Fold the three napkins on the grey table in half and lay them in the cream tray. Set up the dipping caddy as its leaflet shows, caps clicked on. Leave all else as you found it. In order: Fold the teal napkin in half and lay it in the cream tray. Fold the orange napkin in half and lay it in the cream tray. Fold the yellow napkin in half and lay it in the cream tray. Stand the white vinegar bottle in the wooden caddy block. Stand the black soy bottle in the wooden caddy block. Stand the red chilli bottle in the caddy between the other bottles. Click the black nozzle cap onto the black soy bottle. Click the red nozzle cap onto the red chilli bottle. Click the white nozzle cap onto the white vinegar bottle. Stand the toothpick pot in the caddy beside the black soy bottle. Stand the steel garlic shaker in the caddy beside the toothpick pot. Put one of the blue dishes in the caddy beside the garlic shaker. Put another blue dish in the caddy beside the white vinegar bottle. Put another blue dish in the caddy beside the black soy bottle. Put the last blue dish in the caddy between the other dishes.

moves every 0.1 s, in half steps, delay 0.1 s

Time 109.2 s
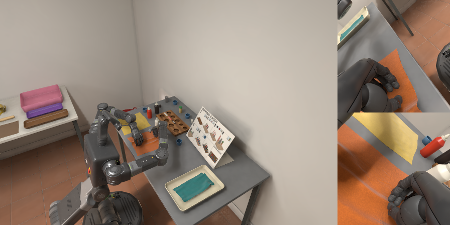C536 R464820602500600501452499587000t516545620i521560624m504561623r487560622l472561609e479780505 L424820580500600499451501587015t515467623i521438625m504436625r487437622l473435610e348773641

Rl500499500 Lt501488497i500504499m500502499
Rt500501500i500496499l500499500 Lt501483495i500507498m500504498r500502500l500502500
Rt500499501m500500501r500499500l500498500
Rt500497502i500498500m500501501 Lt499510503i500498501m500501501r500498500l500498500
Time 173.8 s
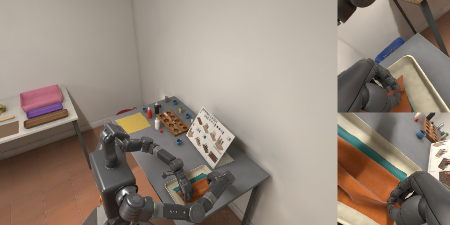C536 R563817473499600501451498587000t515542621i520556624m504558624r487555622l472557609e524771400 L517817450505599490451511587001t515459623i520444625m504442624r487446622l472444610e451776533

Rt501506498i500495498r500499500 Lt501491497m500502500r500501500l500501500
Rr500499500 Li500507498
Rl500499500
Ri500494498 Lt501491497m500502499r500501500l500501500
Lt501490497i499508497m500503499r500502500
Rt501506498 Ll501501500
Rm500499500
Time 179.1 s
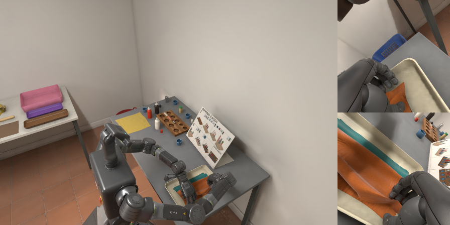C536 R564817471499600502451498587029t515525624i521569625m504569626r487569622l473571609e524772398 L519817447504600493451508587034t515477624i521428625m504427625r487429622l472427609e454776529

R495494503t500503500i500498500m500499500r500495500l500496500 L495496505500500500500t500497500i500505500m500505500r500503500l500503500
R495496505t500506499i500497499m500498499r500496500l500496500 L495498505502500502500t500499500i500502500m500501500r500502500l500502500
R495498507t500503500i500497500m500497500r500499500l500499500 L495498507504500501500t500495499i500503500m500501500r500502500l500502500
R495498507t500502500i500499500m500498500r500497500l500497500 L493498508t500498500i500503500m500504500r500504500l500505500
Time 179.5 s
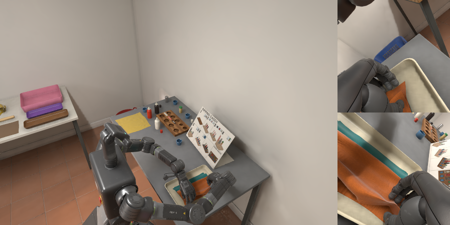C536 R564817471499600502451498587023t515528624i521567625m504567625r487564622l472566609e524771399 L519817448504600492451509587028t515474624i521432625m504431625r487433622l472431609e453775530

R493498506t500499501r500499500l500499500 L493496508502500502500t500498500i500504500l500504500
R493498506t500503500i500496500m500495500r500497500l500497500 L493496506502500502500t500499501i500504500m500504500r500505500l500505500
R493498506t500504500r500498500 L495496505502500502500t500498501i500504500m500505500
R495498505i500496500 L495498505502500502500t500497500i500504500m500505500
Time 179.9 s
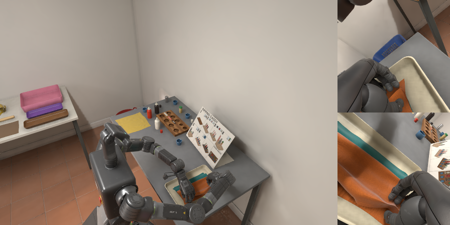C536 R563817473499600502451498587019t515530624i521565625m504564625r487562622l472564609e524772399 L518816449503600494451507587021t515471624i521436625m504435625r487437622l472436610e453774531

R497494503i500499500m500499500r500496500l500496500 L495496505t500496500i500503500
R497492503t500506498i500497499m500498499r500495500l500495500 L497492503t500496499m500500499r500503500l500503500
R496490501t499500500i501500500m500499500r500499500l500499500 L498490500t500492498i500504499m500501499r500504500l500504500
R498490500t500504499i500498500m500498500r500498500l500498500 L498490500t500501500i500499500m500500501r500501500l500501500
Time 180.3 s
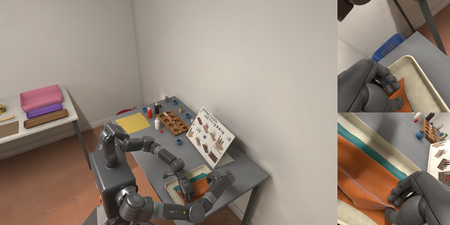C536 R563816473499600502451498587010t515535624i521561625m504560625r487558622l472560609e524771400 L517816450502600495451505587013t515467624i521440625m504439625r487440622l472438610e453774531

R498490500t501508498i500496499m500498499 L498492498t500497499i500502499m500501500r500502500l501502500
Rt500498501i500499500m500501500r500503500l500503500 Lt501493498i500504499m500502499
Ri500501501 L498496500t501489496i499506498m500503498r500502500
hold
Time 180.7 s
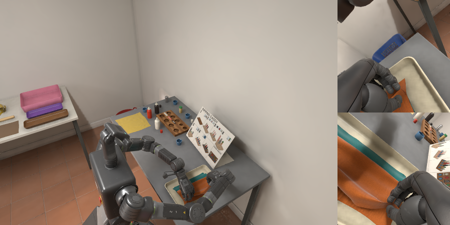C536 R563815473499600502451498587002t516540622i521557624m504558624r487557622l472559609e524771400 L517815450502600495451505587006t516463623i521442624m504440624r487443622l473441610e454773531

Lt499507502i500496501m500498501r500498500l500498500
Lt500504502i500499501m500498501r500501500l499500500
Lt500498500i500502500m500500501r500501500l500501500
Lt501491498i500505499m500502500
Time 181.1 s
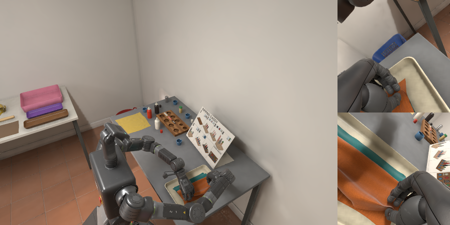C536 R563815473499600502451498587010t515534624i521560626m504560625r487560622l472563609e524771400 L517815450503600495451505587005t515461622i521442624m504440624r487443622l473441610e454773531

L499500496502500500500t501494498i500503499r500499500l500500499
L504500491502500502500t500503501i500497500m500499500r500496500l500496500
L505502487504502501500t499512503i500493501m500496501r500493500l500493500
L504504489t499513503i500492501m500495501r500493500l500493500
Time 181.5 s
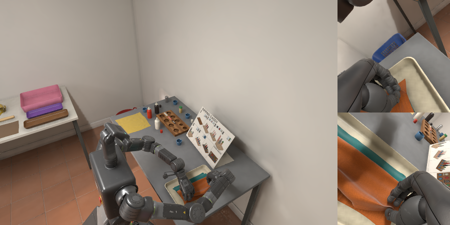C536 R563815474499600502451498587010t515534624i521560626m504560625r487560622l472563609e524771400 L518815449502600496451505587000t516457621i521444624m504442624r487443622l472441609e454773531

Rt500503499i500498499r500495500l501495500 L499506496t499508502i500496501m500499501r500497500l500497500
Rt501507498i500495498m500499499r500493500l501493500
Rt500502500i500498500m500499500r500496500l500496500 L495500505t500499500i500502500m500501500r500504500l500504500
Rt500503500i500499500r500497500l500498500 L495496505t501494499m500501499r500506500l500506500
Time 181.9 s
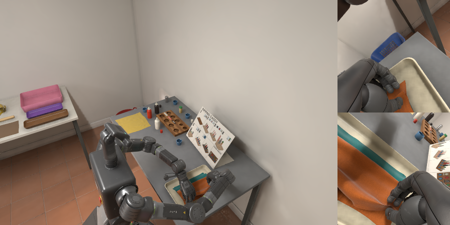C536 R563815473499600502451498587006t515537624i521558625m504559625r487557622l473559610e524771400 L518816448502600498451503587015t515468624i521438625m504438626r487437622l472435609e456773529

Rt500498501i500501501m500499501r500497500l500497500 L493496508t500498500m500503500r500502500l500502500
Rt500503500i500496500m500496500r500494500l500494500 Lt500496500i500504500m500505500r500503500l500502500
Rm500495500r500494500l500494500 L495496505l500501500
Rt500504500i500495500m500495500r500495499l500495500 Lt500499500i500502500m500501499l500502500
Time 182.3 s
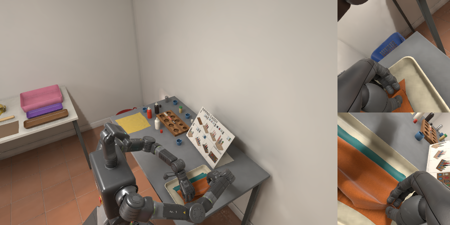C536 R563815473499600502451498587004t515538624i521557625m504558625r487552622l472554610e524771400 L518816449502600497451503587009t515465624i521440625m504441626r487442622l472439609e455773530

Ri500495500m500495500 Lt500496499i500501499m500502499r500505500l500505500
Rt500504501i500495500m500495500 Lt500499500i500501500m500502500r500503500l500502500
Rt500505500i500493498m500495500 Lt500497501i500503501m500504501r500506500l500506500
Rt500507499m500495500 Lt500498501m500504501r500506500l500506500
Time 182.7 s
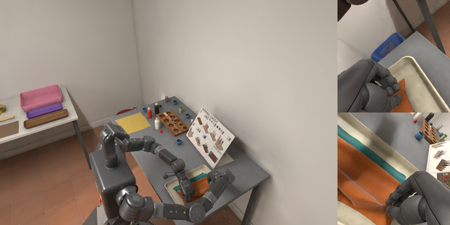C536 R563815473499600502451498587000t515539625i522553626m504551626r487547621l472549610e524771400 L518816449502600497451503587002t515461624i521443625m504444625r487446622l472444609e455773530

Rt501507498m500498499 Lt500496500i500505500m500505500r500506500
Rt501515496i499492498m501496498 Lt500494500i500507500m500506500l501504500
Rt502520493i498490496m501495497 Lt500493500i500507499m500506500
Rt502521493i498489496 Li500507498m500505499
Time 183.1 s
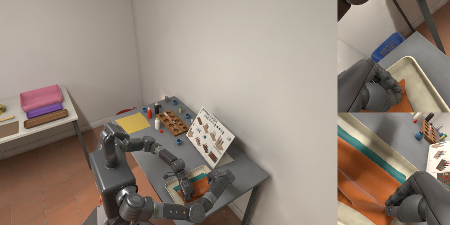C536 R563815473499600502451498587000t515539626i522551626m504550626r487547621l472549610e524771400 L518816449502600497451503587000t515460626i521447626m504450626r487453622l472450610e455773530

Lt501492497i500506498
Lt501485495i499508497m501506497
Lt502480493i499510496m501507496
hold
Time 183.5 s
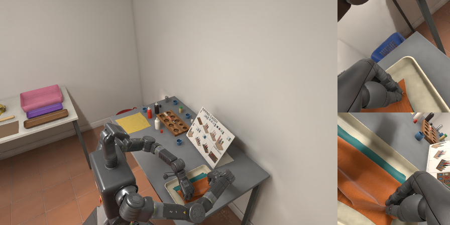C536 R563815473499600502451498587000t515540626i522550626m504550626r487547621l472549610e524771400 L518816449502600497451503587000t515458626i521450625m503451627r487453622l473451610e455773530

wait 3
L498498500
hold
hold
R498492498e505492497 L498494500
R498488498 L498488500
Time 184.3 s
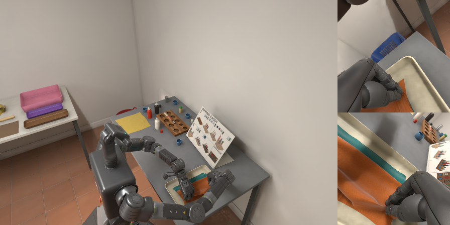C536 R563815473499600502451498587000t515540626i522550626m504550626r487547621l472549610e524771400 L518816449502600497451503587000t514457625i522451625m503451627r487453622l473451610e455773530

R500482498 L498480498
R498480498 L499476496t502482494
R499476496 L501474494
R503476493 L504474491
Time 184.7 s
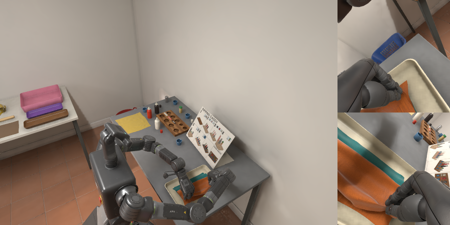C536 R563812473499600502451498587000t515540626i522550626m504550626r487547621l472549610e525769398 L518812448502600497451503587000t514456625i522450625m503451627r487453622l473451610e456771530

R506480489 L505476487
R507484486 L507480484
R506490482 L508486482
R508494482 L510492481
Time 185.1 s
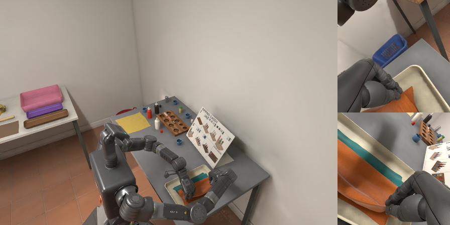C536 R564809471499600502451498587000t515540626i522550626m504550626r487547621l472549610e525768397 L519809446502600497451503587000t514456625i522450626m503451627r487453622l473451610e458770529

R508500482 L509496484t503483494
R507502484 L505498485
hold
L500498498t501502500i499500500m500497500r500496500l500496500
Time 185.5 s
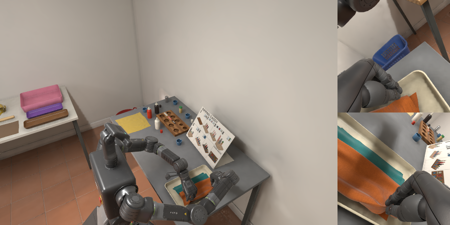C536 R566809467499600502451498587000t515540626i522550626m504550626r487547621l472549610e526768395 L521808443502600498451503587000t514455625i522450626m504453625r487453622l473451610e460769525

L498498500
R498498500 Lt501501499
hold
hold
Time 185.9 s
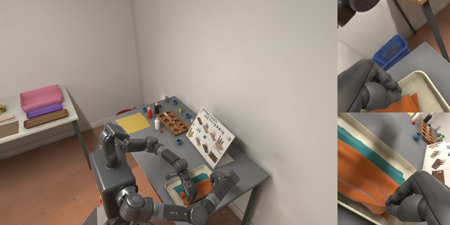C536 R566809467499600502451498587000t515540626i522550626m504550626r487547621l472549610e526768395 L521808443502600497451503587000t514458625i521449626m504450625r487449622l473447610e460769525

Lt501497499i499502499
hold
Lt501496499i500502499
hold
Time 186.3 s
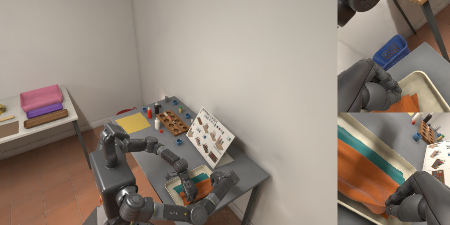C536 R566809467499600502451498587000t515540626i522550626m504550626r487547621l472549610e526768395 L521808443502600497451503587000t514458625i521449626m503450625r487449622l473447610e460769525

Lt501496499
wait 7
Lt501497499
hold
hold
hold
Lm501501499
hold
hold
hold
Lt501496498
hold
hold
L498498502
L499500506t501497499i500501499m500499500r500499500l500499500
L500502510t501505500i500494500m500494500r500494500l500495500
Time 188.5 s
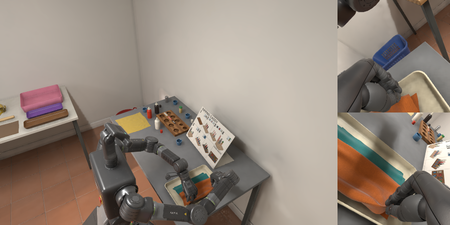C536 R566809467499600502451498587000t515540626i522550626m504550626r487547621l472549610e526768395 L521808443502600497451503587000t514458624i522449626m504450625r487449622l473447610e460769525

L499504513t500504500i500496500m500496500r500496500l500496500
L499508513t500509500i501491500m500491500r500492500l501494499
L499510513t500504500i500496500m500496500r500497500l500496500
L500512510t500508500i500492500m500492500r500492500l500493500
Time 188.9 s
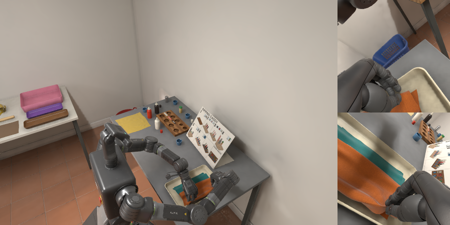C536 R566809467499600502451498587000t515540626i522550626m504550626r487547621l472549610e526768395 L522810445502600497451503587006t514464624i522442625m504443625r487442622l473441609e459770526

L500510508t501504500i499497500m500497500r500497500l499495500
L499508504t501508500i499493500m500492500r500492500l500492500
L498504502t501510500i499491500m500490500r500490500l500490500
Li500492500l500491500
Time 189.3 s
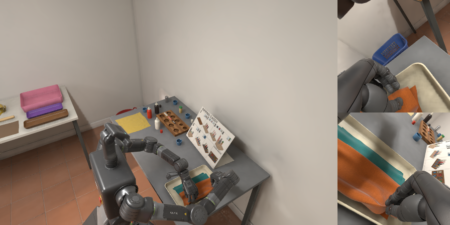C536 R566809467499600502451498587000t515540626i522550626m504550626r487547621l472549610e526768395 L522812446502600497451503587021t515471624i521435625m504436625r487435622l473433609e458771526

hold
hold
hold
hold
hold
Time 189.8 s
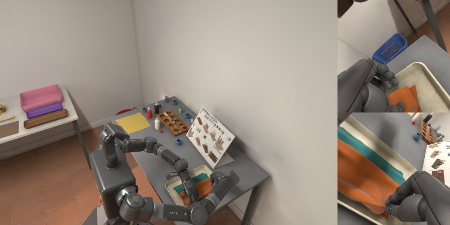C536 R566809467499600502451498587000t515540626i522550626m504550626r487547621l472549610e526768395 L522812446502600497451503587034t515478624i521429625m504429625r487428622l472426609e458771526

R496496501 L496496501
R496492501 L494492501502500498500i500499500r500499500l500499500
R494488501 L492486502503500495500
R494482501 L490482502504500491500t500501500i500498500m500499500r500499500l500499500
R492476502502500502500 L486476503506502489500i500499500l500499500
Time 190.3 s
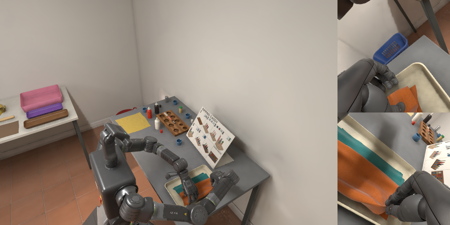C536 R566808467499600502451498587000t515540626i522550626m504550626r487547621l472549610e526768395 L522810446505600499452503587035t515478624i521428625m504428625r487427622l472425609e458770527

R492472502 L482472504507504484500t500502500i500498500m500498500r500498500l500498500
R490466502 L481466506508504482500
R488462503 L479464507510504479500t500503500i500498500m500497500r500498500l500498500
R488458503502500502500 L477462507512504479500e495476522
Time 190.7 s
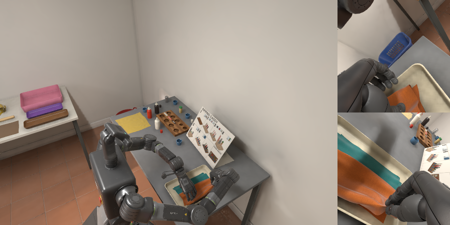C536 R565803468498600503451496587000t515540626i522550626m504550626r487547621l472549610e526767394 L519806447515599503454504589039t515480624i521426625m504426625r487425622l472424609e457769530

R486460503 L475464508512504479500t500503500i500498500m500497500r500498500l500498500
R486458503502500502500 L473464508512504479500l500498500
R486460503 L474466510510504479500t500502500i500497500m500498500r500497500l500497500
R486458501502500502500 L472468510512504479500i500498500
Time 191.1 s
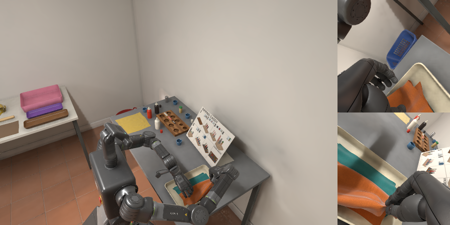C536 R562795468497600505451495587000t515540626i522550626m504550626r487547621l472549610e527765393 L515798449531595510457504590045t515483624i521424625m504423625r487423622l472421609e455764535

R486460501 L472472512512504479500t500503500i500497500m500498500r500497500l500498500
R486460501502500502500 L472472512511504477500t500502501
R484458503 L470474513511504477500t500503500i500498500m500497500r500498500l500498500
R484458503502500502500 L468476513512504479500t500502500m500498500
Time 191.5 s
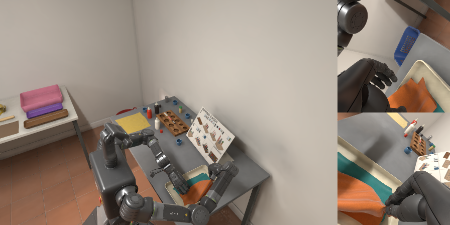C536 R560787468497600506451493587000t515540626i522550626m504550626r487547621l472549610e528763392 L511792452545588516460504592050t515486624i521421625m504421625r487420622l472419609e453763539

R482458502 L469478515512504479500t500502500i500498500m500498500r500498500l500497500
R482460502502500502500 L471480517512506479500
R482458502 L469482517511506477500t500502500i500497500m500498500r500497500l500497500
R482458502 L469484517512504479500
